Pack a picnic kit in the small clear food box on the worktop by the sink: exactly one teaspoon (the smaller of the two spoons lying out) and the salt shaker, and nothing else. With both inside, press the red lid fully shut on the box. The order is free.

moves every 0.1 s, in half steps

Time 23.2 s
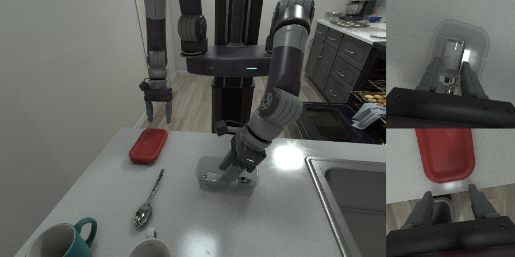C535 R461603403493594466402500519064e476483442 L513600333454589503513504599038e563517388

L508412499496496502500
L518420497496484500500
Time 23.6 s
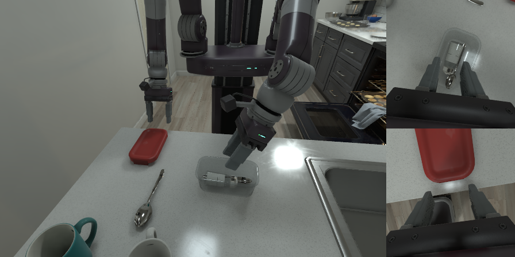C535 R461603403493594466402500519064e476483442 L517586332454589494499507600038e565503392

L549460483500462500500
L561462480500462500500
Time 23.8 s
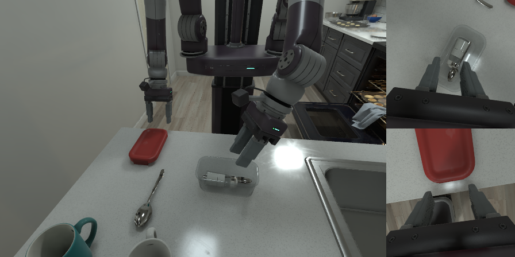C535 R462603403493594466402500519064e476483442 L522582330455588488485507599038e568498393

R500500502500500500494 L569462480500462502500
R498514500 L575464477500464502500
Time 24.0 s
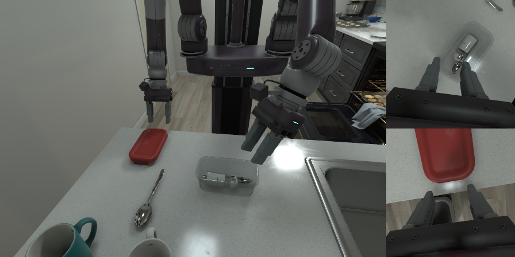C535 R461603403494594466402500519058e476483442 L530578327456588482472506596038e571493395

R496530496500500500496 L575466477498464504489
R496534494e498536494 L571468477498462504500e520480507
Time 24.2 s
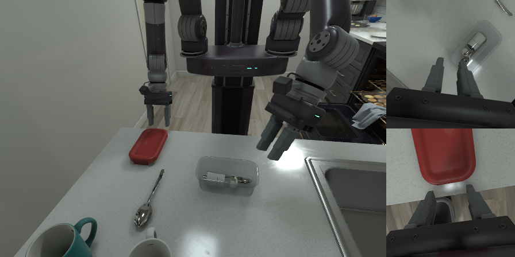C535 R461607403494594466402500519056e475486441 L537575325457587475460506591027e575489396

R495526492e500530498 L565472480498462504486e529478512
R497514490 L557478482498464506500
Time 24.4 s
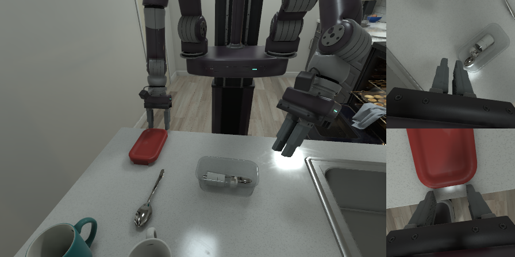C535 R460609401494594466402500519056e475489441 L544572322459586469447506585013e578487398

R497506490 L547480485499466508500
R499502492 L533486490498472506500
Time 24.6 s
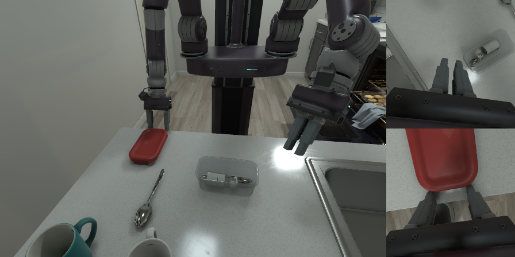C535 R460610400494594466402500519056e475490440 L548571321460585464438504578013e581485399

R499500492 L522492495498478504500
L512494497498488502500
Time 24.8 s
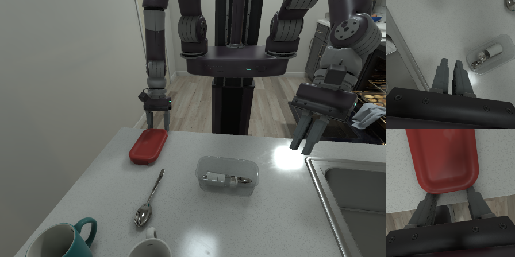C535 R460610399494594466402500519056e475491439 L550570320462584461432503574013e581484400

L504498502
hold
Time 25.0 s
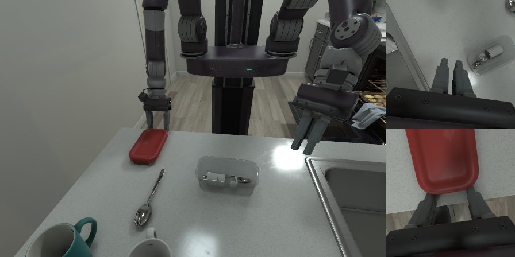C535 R460610399494594466402500519056e475491439 L550570320462584461432503573013e582484400

R500498502500500500489
hold
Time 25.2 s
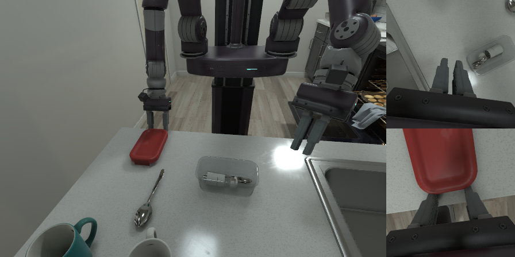C535 R460610399494594466402500519049e475491439 L550570320462584461432503573013e582483400

hold
hold
R500498502500500500495
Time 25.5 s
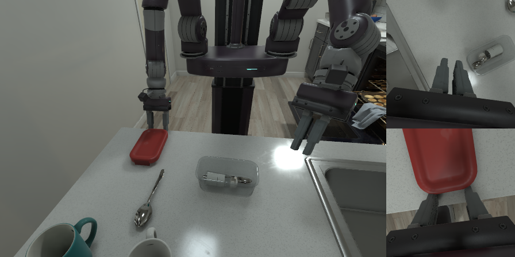C535 R460610399494594467402500519049e475491439 L550570320462584461432504573013e582484400

hold
hold
hold
